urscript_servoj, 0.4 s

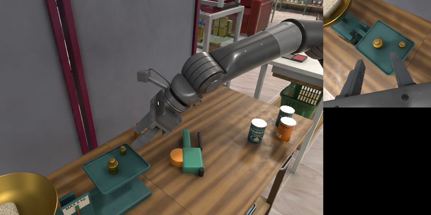R joints 11 43 73 85 -66 49 -139, 672 402 257, 54 36 -76, 55 -84 0, 48. Camera 378 768 650, 44 -71 -55, -85 -53 0
servoj([0.1996, 0.7433, 1.2747, 1.4854, -1.1494, 0.8475, -2.4332])
rq_move(144)

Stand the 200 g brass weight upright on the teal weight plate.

halt
